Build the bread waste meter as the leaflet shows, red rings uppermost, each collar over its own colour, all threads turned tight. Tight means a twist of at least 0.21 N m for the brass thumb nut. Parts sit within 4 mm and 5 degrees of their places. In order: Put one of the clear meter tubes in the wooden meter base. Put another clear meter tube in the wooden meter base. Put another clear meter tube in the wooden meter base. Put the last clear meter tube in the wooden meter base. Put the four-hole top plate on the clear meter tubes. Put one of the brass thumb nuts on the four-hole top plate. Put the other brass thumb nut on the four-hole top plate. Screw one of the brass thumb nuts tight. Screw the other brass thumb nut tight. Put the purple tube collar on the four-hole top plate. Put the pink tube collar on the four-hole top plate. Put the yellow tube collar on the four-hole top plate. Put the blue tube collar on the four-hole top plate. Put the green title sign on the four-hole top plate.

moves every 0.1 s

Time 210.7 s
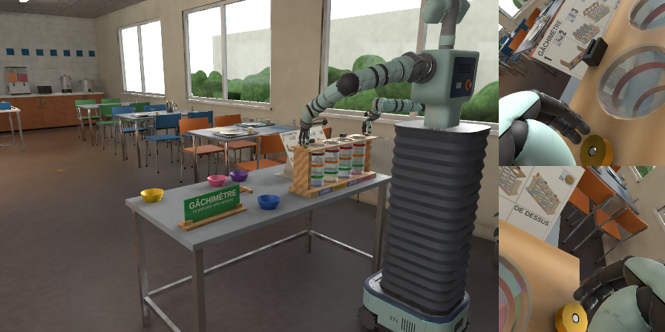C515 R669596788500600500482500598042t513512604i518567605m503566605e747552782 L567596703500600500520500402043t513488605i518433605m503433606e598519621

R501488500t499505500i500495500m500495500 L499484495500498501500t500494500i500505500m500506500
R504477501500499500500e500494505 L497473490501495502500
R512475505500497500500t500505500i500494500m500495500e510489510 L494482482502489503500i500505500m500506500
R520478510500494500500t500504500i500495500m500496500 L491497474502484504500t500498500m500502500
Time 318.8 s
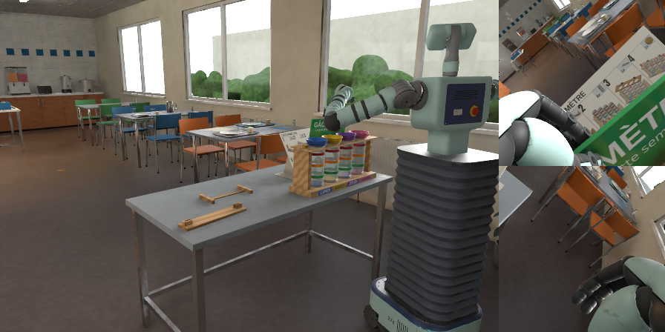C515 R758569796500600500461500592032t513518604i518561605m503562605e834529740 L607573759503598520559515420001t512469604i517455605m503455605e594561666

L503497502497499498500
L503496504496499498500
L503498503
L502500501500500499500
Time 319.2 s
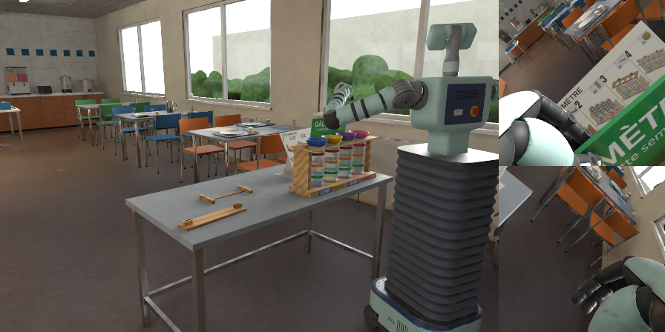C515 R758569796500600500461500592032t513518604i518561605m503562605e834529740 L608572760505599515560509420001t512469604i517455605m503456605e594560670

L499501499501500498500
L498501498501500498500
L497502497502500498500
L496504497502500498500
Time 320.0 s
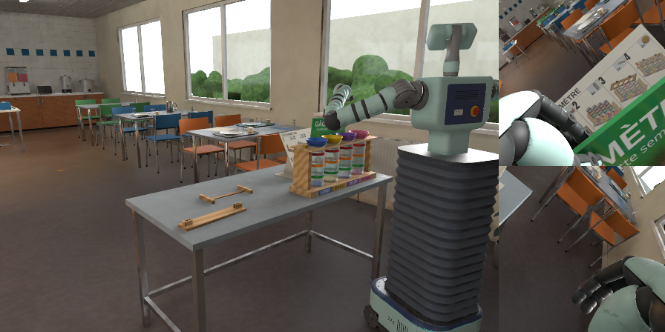C515 R759569796499600500461500592032t513518604i518561605m503562605e834529741 L608573760509598517560509421001t512469604i517455605m503456604e594561669

hold
hold
hold
L500497499
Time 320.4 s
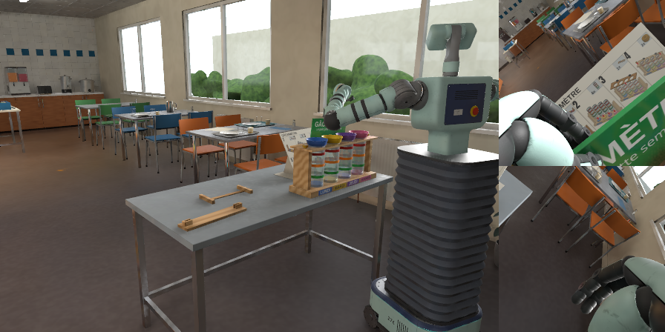C515 R758569796499600500461500592032t513518604i518561605m503562605e834529740 L608573760508598517560509421001t512469604i517455605m503456605e594561669

L500496500
L499496501499500500500
L498497502498501499500
hold
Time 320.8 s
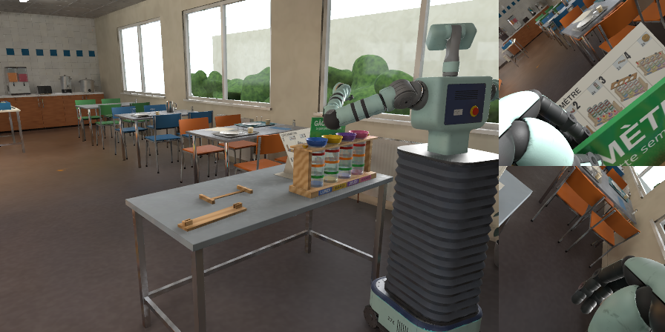C515 R758569796500600500461500592032t513518604i518561605m503562605e834529740 L607572761509598515560507420001t512469604i517455605m503456605e594560670

hold
hold
L499499498501500499500
L499501498501500498500
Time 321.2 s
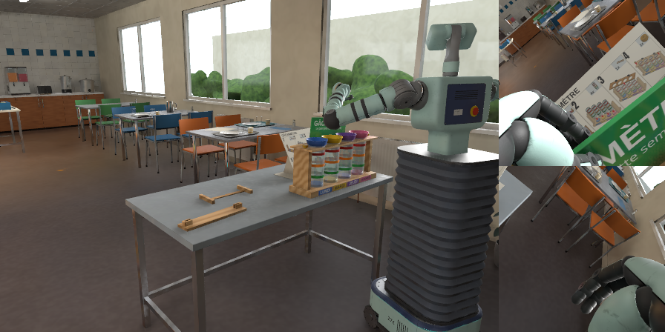C515 R758569796500600500461500592032t513518604i518561605m503562605e834529740 L607572761510598515559507420001t512469604i517455605m503456605e594560670

L499502498501500498500
L498503498502500497500
L497503497503500497500
L497503496502500498500
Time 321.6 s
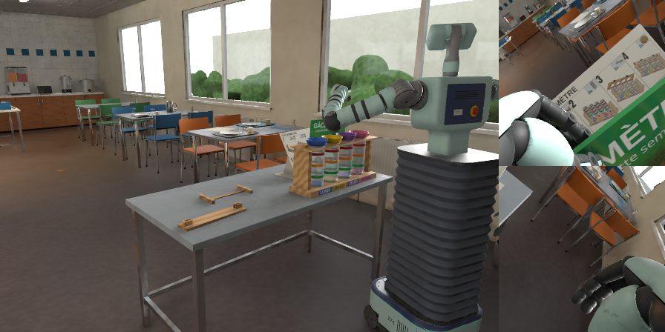C515 R758569796500600500461500592032t513518604i518561605m503562605e834529740 L607574760514597518560506420001t512469604i517455605m503456605e594562667

L497502496502500498500
L499501497
hold
L500499499t501488496
hold
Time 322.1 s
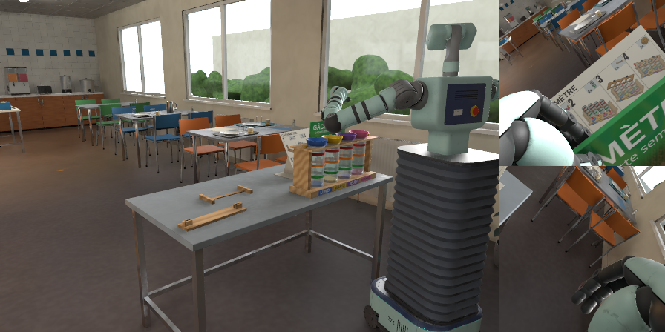C515 R758569796500600500461500592032t513518604i518561605m503562605e834529740 L606575760515597520560507420001t512469604i517455605m503456605e594563665

hold
hold
Lt500493498i500505498m501503498
Lt500499500i500501500m500501500
Lt500501500i500499500m500499500
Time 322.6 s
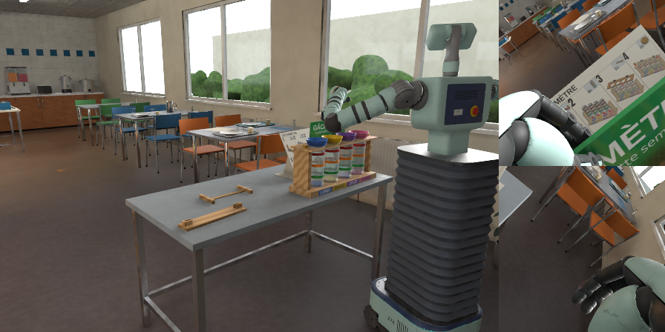C515 R758569796500600500461500592032t513518604i518561605m503562605e834529740 L606575760515597520560507420002t513470604i518455605m503456605e594563665

Lt500501500i500498500m500498500
Lt500502500i500498500m500498500
Lt500502500i500497500m500497500
Lt500507500i500491500m500491500
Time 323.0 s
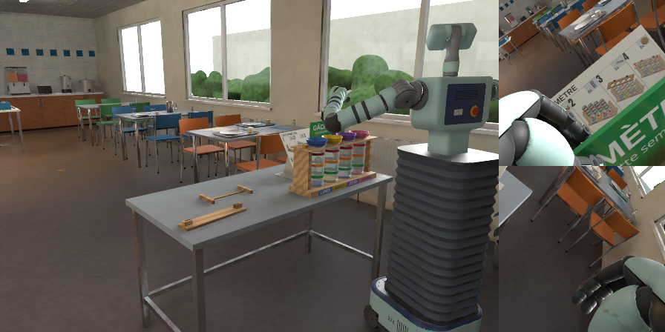C515 R758569796500600500461500592032t513518604i518561605m503562605e834529740 L606575760515597520560507420009t512473605i518452605m503452605e594563665

Lt500508500i500489500m500489500
Lt500506500
Lm500495501
L501499499
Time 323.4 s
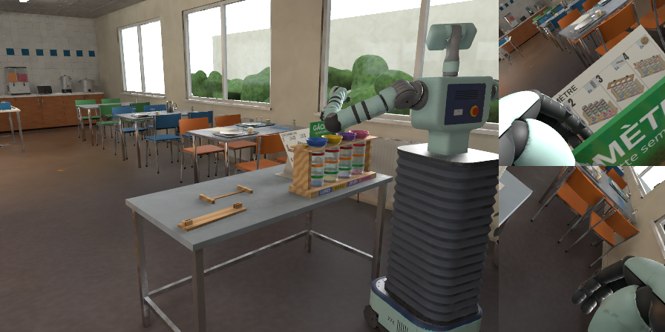C515 R758569796500600500461500592032t513518604i518561605m503562605e834529740 L606575760515597520560507420025t512479605i518442606m503443605e594563665

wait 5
L500498499
hold
L500491498
L500478497
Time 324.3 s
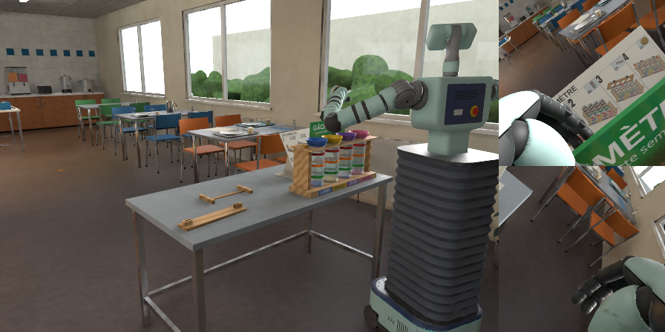C515 R758569796500600500461500592032t513518604i518561605m503562605e834529740 L606574760515597520560507420026t512480605i518442606m503442606e594562666

L504470490
L510472477
L513477466
L515481461500500499500e491483475
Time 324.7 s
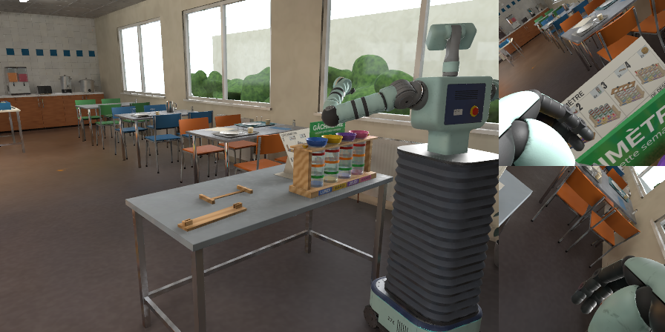C515 R758569796499600500461500592032t513518604i518561605m503562605e834529740 L610563751515597520560507420026t512480605i518441606m503442606e590554661

L516483460e492483473
L515484461e493479473
L514486465e495478475
L512488472e497481480
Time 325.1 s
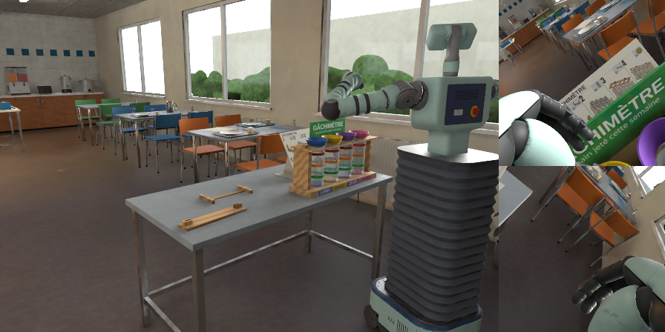C515 R758569795499600500461500592032t513518604i518561605m503562605e834529741 L617556735515597521560508420026t512480605i518441606m503442606e587546649

L508491480
hold
L501498497
L500499499499500500500
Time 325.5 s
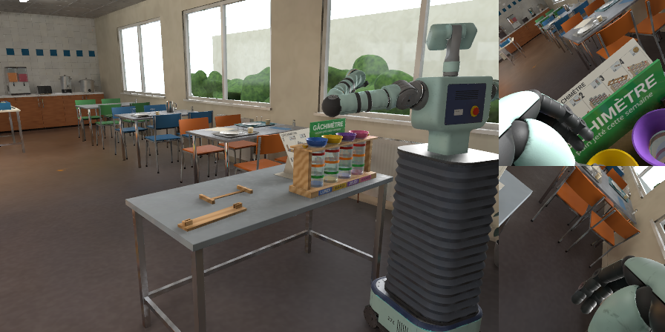C515 R758569796500600500461500592032t513518604i518561605m503562605e834529741 L619554730516597520560507420026t512480605i518441606m503442606e587542645

hold
hold
hold
hold
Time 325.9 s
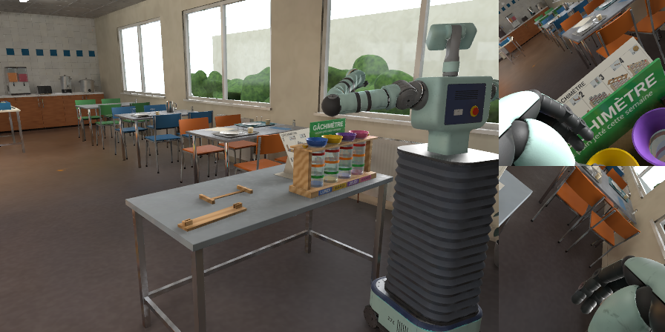C515 R758569796500600500461500592032t513518604i518561605m503562605e834529741 L619554730516597520560506420026t512480605i518441606m503442606e587541645

hold
hold
hold
hold
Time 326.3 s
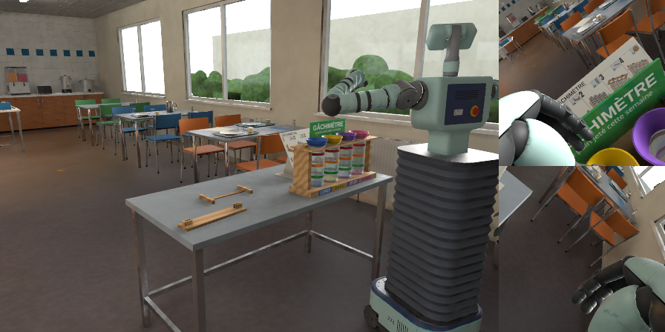C515 R758569796500600500461500592032t513518604i518561605m503562605e834529741 L619554730516597520560506420026t512480605i518441606m503442606e587542645

done
